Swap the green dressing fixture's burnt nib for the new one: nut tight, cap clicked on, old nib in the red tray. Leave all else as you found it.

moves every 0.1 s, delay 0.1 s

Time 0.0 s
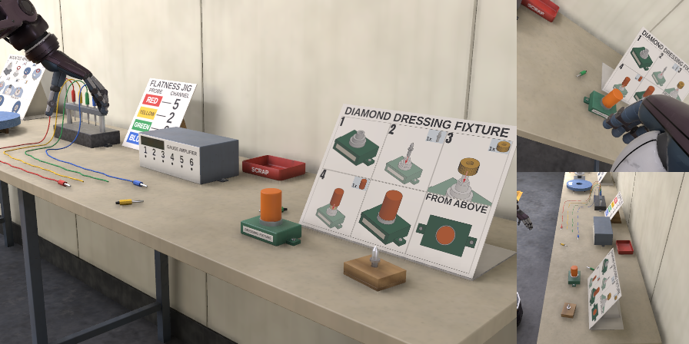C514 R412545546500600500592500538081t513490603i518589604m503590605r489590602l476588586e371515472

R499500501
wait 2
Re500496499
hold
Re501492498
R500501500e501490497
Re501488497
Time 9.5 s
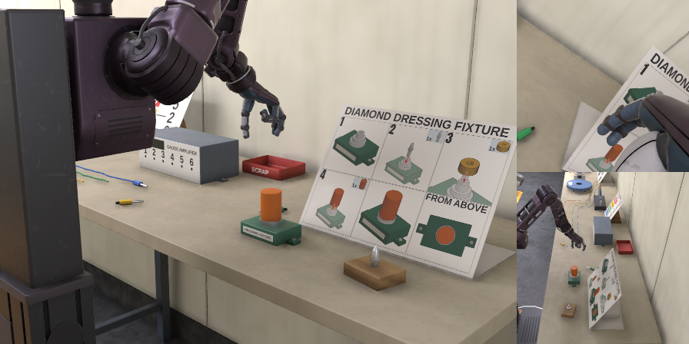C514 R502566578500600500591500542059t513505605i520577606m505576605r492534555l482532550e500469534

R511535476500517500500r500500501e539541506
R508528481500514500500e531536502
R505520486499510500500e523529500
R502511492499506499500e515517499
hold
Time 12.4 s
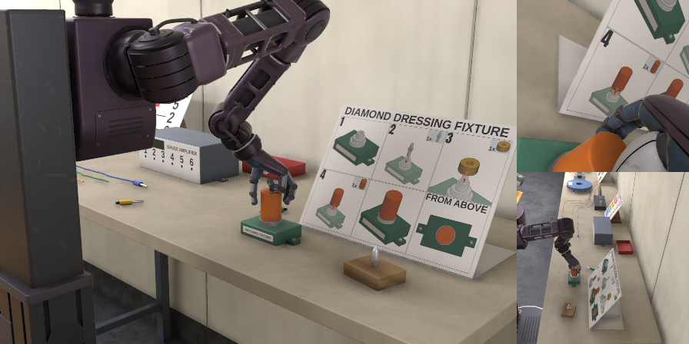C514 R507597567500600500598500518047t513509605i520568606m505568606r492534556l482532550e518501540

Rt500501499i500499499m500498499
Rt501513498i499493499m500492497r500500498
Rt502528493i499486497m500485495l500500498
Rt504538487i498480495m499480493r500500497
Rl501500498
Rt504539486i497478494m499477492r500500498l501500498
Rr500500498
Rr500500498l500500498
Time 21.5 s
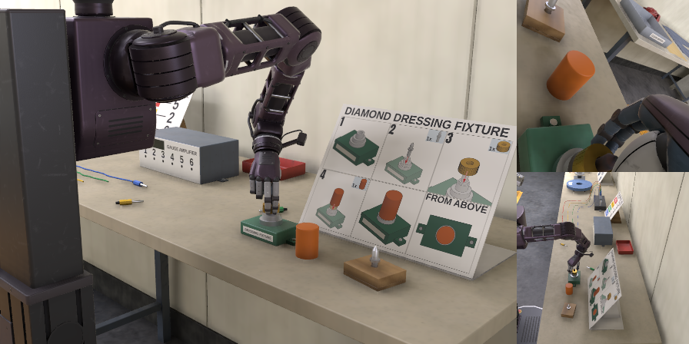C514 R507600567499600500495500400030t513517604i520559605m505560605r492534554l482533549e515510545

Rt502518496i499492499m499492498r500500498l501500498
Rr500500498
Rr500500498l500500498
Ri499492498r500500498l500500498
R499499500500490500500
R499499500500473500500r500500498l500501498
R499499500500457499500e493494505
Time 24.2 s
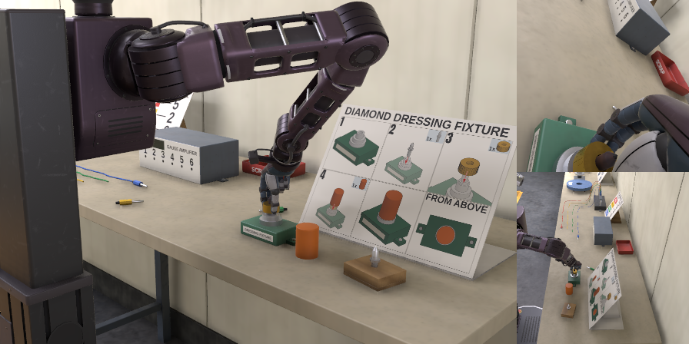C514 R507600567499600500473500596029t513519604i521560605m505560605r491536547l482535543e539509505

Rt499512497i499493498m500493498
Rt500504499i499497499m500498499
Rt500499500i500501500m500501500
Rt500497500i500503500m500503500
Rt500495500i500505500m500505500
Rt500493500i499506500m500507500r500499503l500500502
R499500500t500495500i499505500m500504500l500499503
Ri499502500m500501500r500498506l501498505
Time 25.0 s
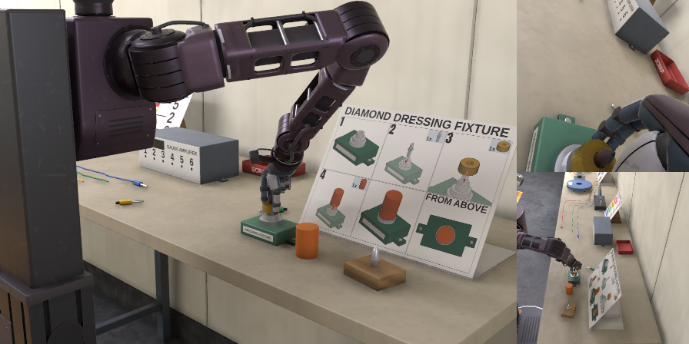C514 R507600566499600500474500596041t513513605i521567605m505567605r491535548l482535544e539508505

R498500500500503500500r500499503l500499503e502506495
R497500501500519500500i500499500l500500503e506527482
R498500500500537500500r500500502l500500501
R500500498499550499500l501499502e503551484
R500499499500555499500
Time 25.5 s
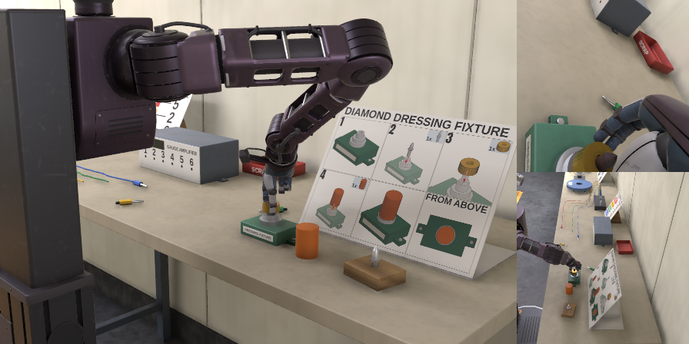C514 R507600566499600500508500600043t513511604i520567605m505567605r491534553l482533548e541522498

R499500500500552499500r500500502l500500501e493531522
R498500502500546499500l500500501e491507539
R497500502500544500500e483470564
R499499502500548499500
R502498501500553498500e458443579
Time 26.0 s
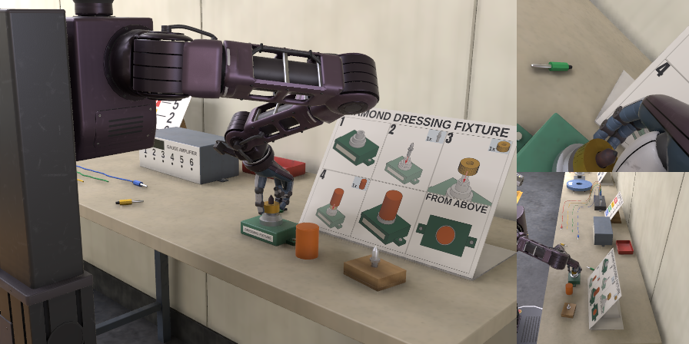C514 R506600566498600500581502559043t513511604i520567605m505567605r491534555l482532550e534519522

R502498501499556498500e456463562
R501497500499558498500e464479543
R500498500499559498500e472491530
R499499500500559499500e479497521
R499499501500559499500e486502514
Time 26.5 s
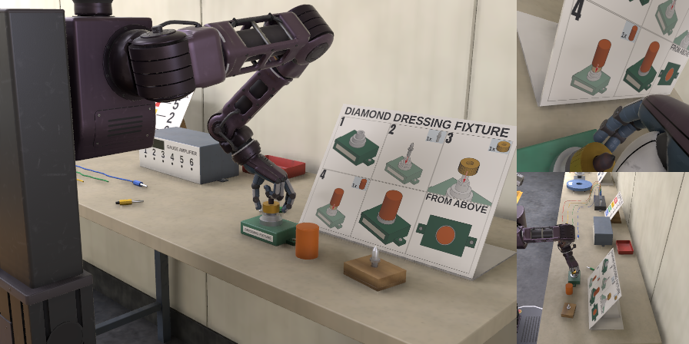C514 R507600566500600500593500464043t513511604i520567605m505567605r491534555l482532550e518509543

R499499501500558500500e492503508
R499499500500558500500e496505505
R499500500500559500500e502506499
R499499500500558500500
R499500500500558500500
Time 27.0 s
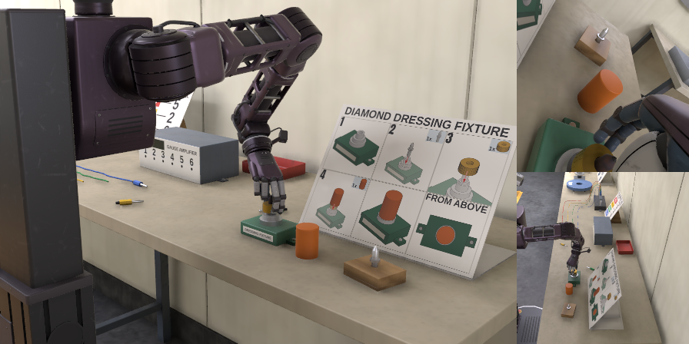C514 R507600567500600500516500401043t513511604i520567605m505567605r491534555l482532550e517512544

R499500499500558500500e518509483
R499500500500557500500
R499499500500558500500
R499499499500558500500e528505462
R499500499500558500500e531511452
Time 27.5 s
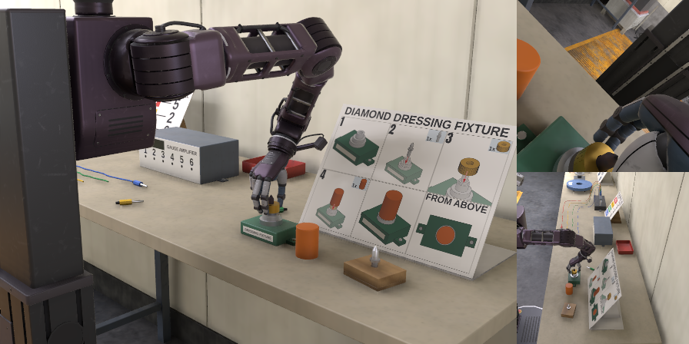C514 R507600567501600499423500437043t513511604i520567605m505567605r491534555l482532550e528515531

R499500499501557500500e530515446
R499500499501558500500
R498499500501557500500e517497455
R498499500501554500500e512494462
R498499500501547500500e508493470
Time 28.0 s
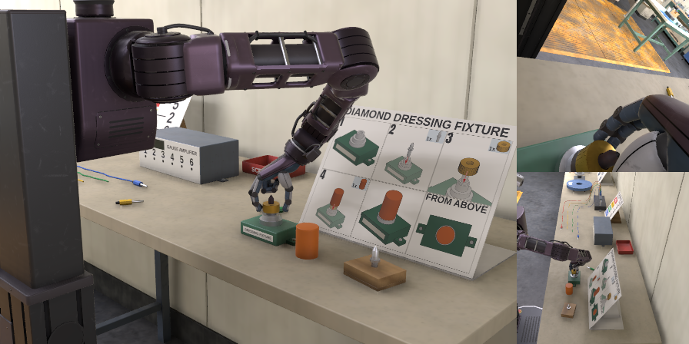C514 R507600567500600499406500533043t513511604i520567605m505567605r491534555l482532550e539517508

R498498500501529500500
R497498500501511500500
hold
hold
hold
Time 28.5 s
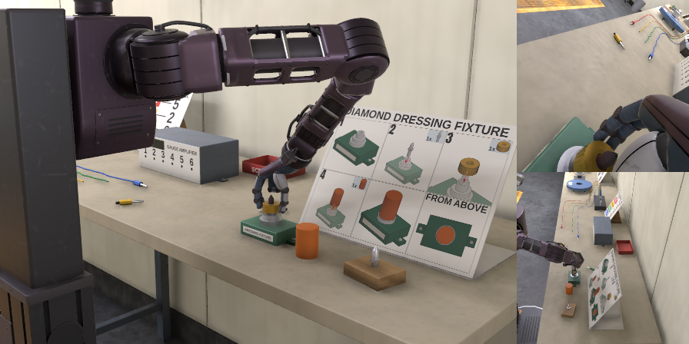C514 R507600567500600500423500564043t513511604i520567605m505567605r491534555l482532550e540515504

Rt500505500i500495500m500495500
R499500500500500500500
Rt500505500i500495500m500495500
Rt500504500i500495500
Rt500504500i500495500m500500499
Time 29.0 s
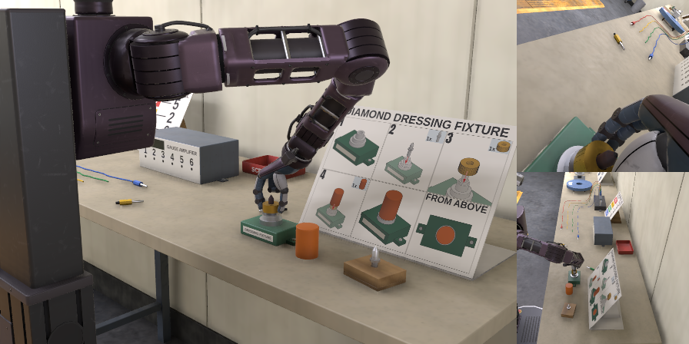C514 R507600567499600500423500564034t513516605i520562605m505563606r491534555l482532550e540515504

Rt500504500i499500500m500501500
Rt500503499i499497499m500497499
Rt500509498i499494499m500493499r500500498l501501498
Rt501515496i499489498m500490498l501500498
Rt501515496r500500498
Rt501516496i499489498m500490498r500500498l500500498
Rm500490497r500500498l501500498
Rr500500498
Rr500500498l500500498
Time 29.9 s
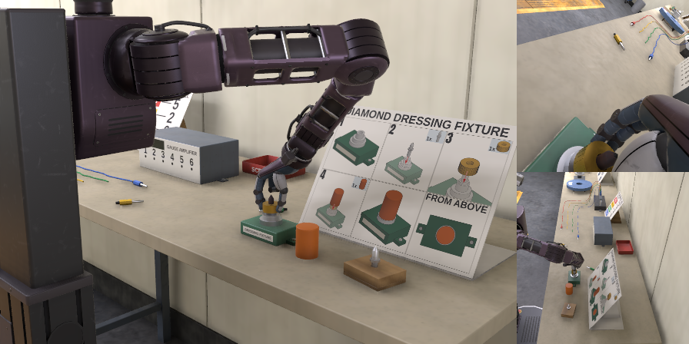C514 R507600567499600500423500564029t513520604i520560606m505561605r492534552l483533547e540515504

R499499500500490500500
R499500500500472500500r500500498l500500498
R500500500500455500500
R499499500500446500500r500501498l500501498
R499499500500443500500
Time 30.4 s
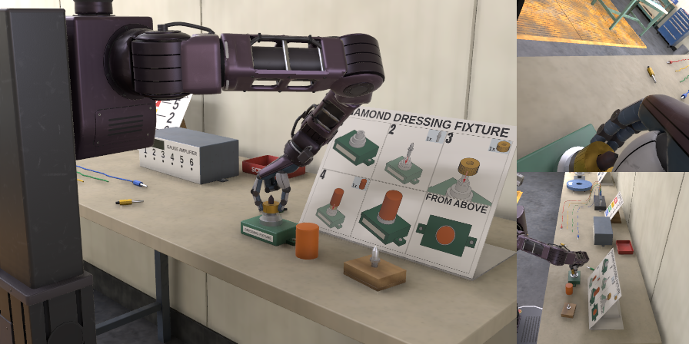C514 R507600567500600500401500515029t513519604i520560606m505561605r492534549l482533544e538522511

R499499500500442500500
R499499500500442500500e479496544
R498499499500441500500r500501499l500501499e473483550
R498499499500442499500
R499499500500442499500
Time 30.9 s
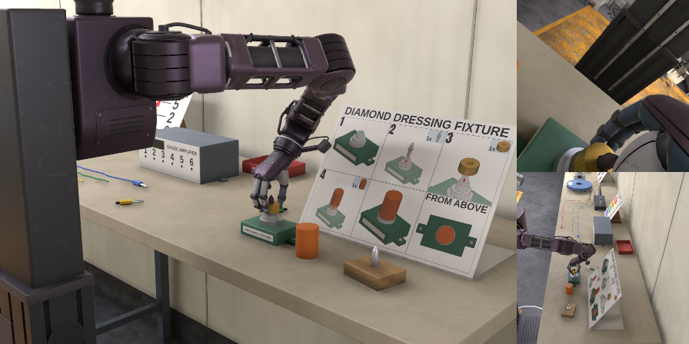C514 R507600567500600500437500422028t513519604i520559606m505560605r492535548l482535543e527520533

R499499499500441500500e468476537
R499499499500442500500t500518495i499492498m500493498r500501499
R499499499500442500500e480483517
R499499499500441500500
R499499499500442499500
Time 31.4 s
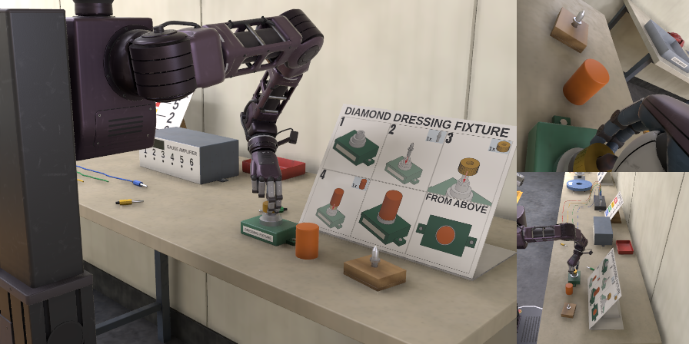C514 R507600567500600500536500407029t513518604i520558605m505560605r492536547l482535543e515509546

R499499499500442500500
R499499499500442500500e496485500
R500499498500442500500e507491492
R500499498501442500500
R500499498501442501500e518495482
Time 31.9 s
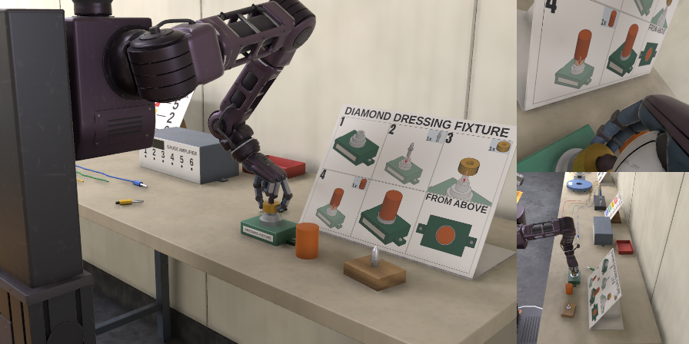C514 R507600567500600500599500483029t514518604i520558605m505559605r492536547l482535543e514503545

R500500498500442501500e532507469
R500500499500443501500e541514457
R500499498501443501500e540511450
R500500498501442501500e540512440
R500500499500442501500t498518495i499493498e536514434
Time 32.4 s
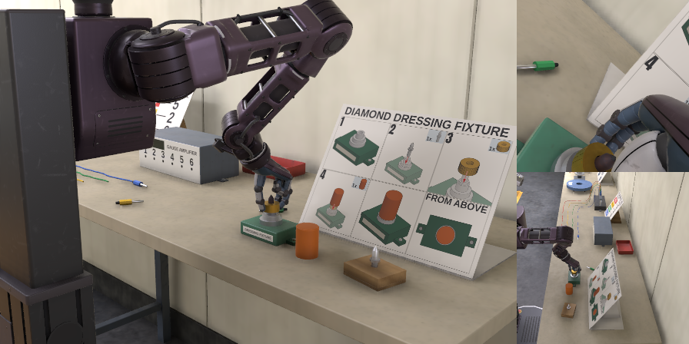C514 R507600567500600499565501576029t515518604i520559605m505560605r492536547l482535543e531507524

R500500498500442501500e528513436
R501500499501443501500e518509448
R501500499501447501500e508499470
R501499500501461502500t496517496i499490498
R501499500501481502500
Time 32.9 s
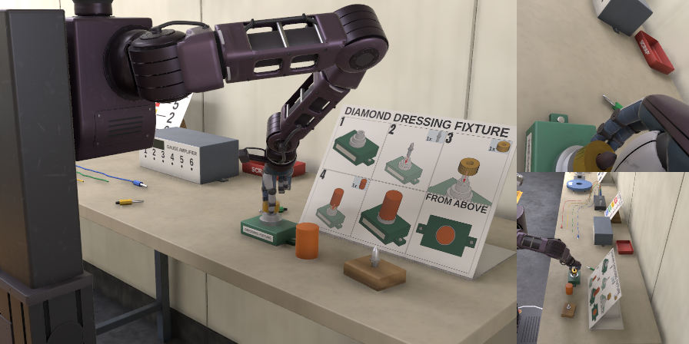C514 R507600566500600499478501598028t515520604i521560605m505561605r492536547l482535543e539508505

hold
hold
R501499500500501500500t498512497i499493499m500493498
Rt500504499i499497499m500497499
Rt500498500i500501500m500501500
Rt500496500i500503500m500503500
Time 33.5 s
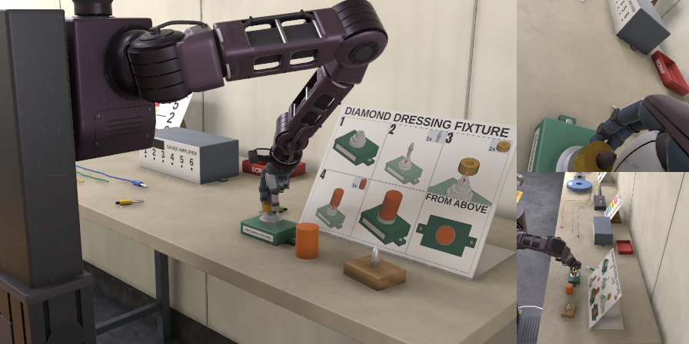C514 R507600566500600500473500596031t514519604i521561605m506563605r492536547l482535543e538507505

Rt499495500i500504500m500504500
Rt499493500i499506500m500506500r500499504l500499503
Rm500503500r500499503
Ri499502500r500498506l501499505
R498500501500503500500t500499500m500499500r500500503l500499502e502507495
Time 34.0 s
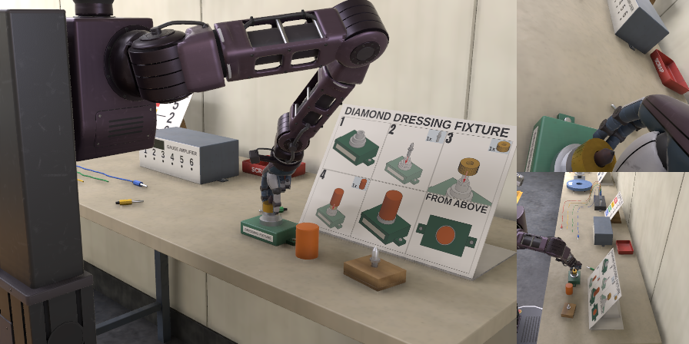C514 R507600566500600500474500597044t513512604i520568606m506568605r492535550l482534546e538507505

R498500501500519500500r500500503l500500501e507526481
R498500500500537500500r500500502l500500501
R499500499500550500500l500500502e504561477
R499500499500555500500r500500502
R500500498500553500500r500499502l501499502e493534519
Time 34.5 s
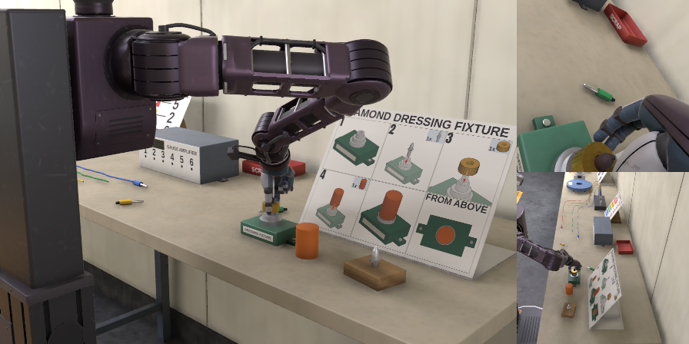C514 R507600566499600499536501593044t513511604i520568606m506567605r492535554l482533549e540528498

R498500501500548499500e490503544
R496500503500545499500e481461573
R498499502500548499500
R502498501500553498500e457446577
R502498500499556498500e456464560
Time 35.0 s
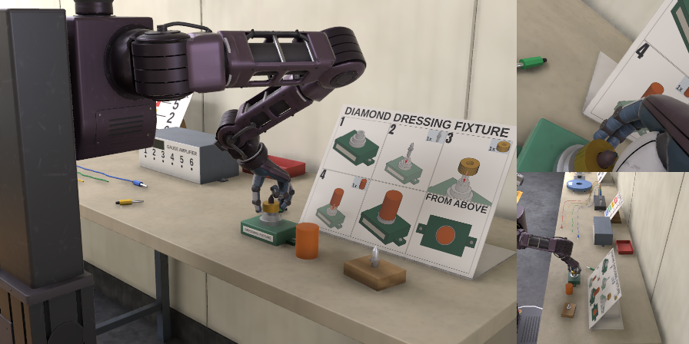C514 R507600567498600500595502533044t513511604i520568606m506567605r492534556l482532550e529514530

R501497500499558498500e464480542
R500498500500559499500e475492527
R499499501500559499500e480498520
R499499501499559499500e486502514
R499499501499558500500e492504508
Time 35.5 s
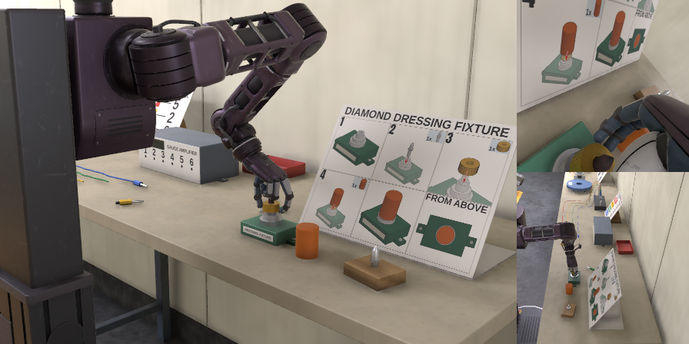C514 R507600566500600500576500435044t513511604i520568606m506567605r492534556l482532550e516509544

R499500500500558500500e497506504
R499500500500558500500e502506499
R499499500500557500500
R499499500500558500500
R499500499500558500500
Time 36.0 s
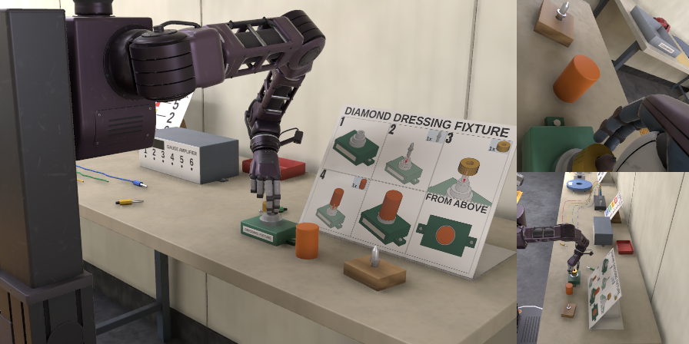C514 R507600567500600500482500402044t513511604i520568606m506567605r492534556l482532550e519513542

R499500499500557500500
R499500499500558500500
R499500500500557500500
R499500500500558500500e529508453
R499499499500558500500e530514445
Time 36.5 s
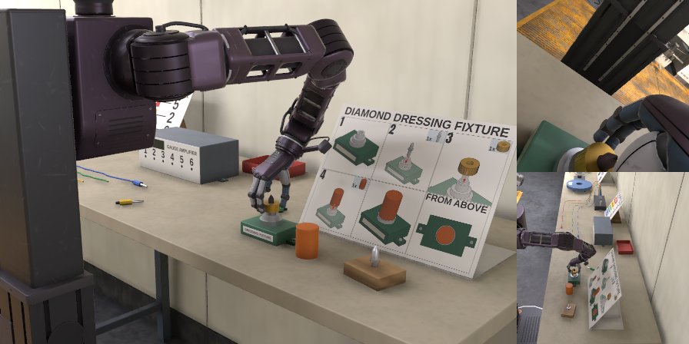C514 R507600567500600499407500464044t513511604i520568606m506567605r492534556l482532550e531516526

R499499499501559500500
R498499499501556499500e517499454
R498499500501553499500
R498499500501546500500e507491472
R497499500501527501500
